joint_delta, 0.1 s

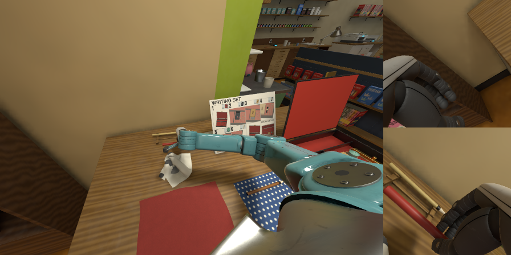R joints 48 45 -58 108 6 -82 79, 561 -282 887, 24 -11 -96, 87 -41 26, 8, tips 15 35 124, 22 57 124, 4 57 125. L joints 44 94 -41 132 67 -55 41, 415 359 1005, 1 0 -100, -99 13 -1, 23, tips 15 -28 124, 21 -66 125, 4 -66 125. Torso joints 309. Base. Head -36 39. Camera 137 -50 1376, 63 -45 -63, -58 -81 0

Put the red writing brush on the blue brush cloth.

R467567495579504492531492t501510497i500494498m500496499 L499499499500497500501500t500500500i500500500m499500499 T501 B500500500 E501500
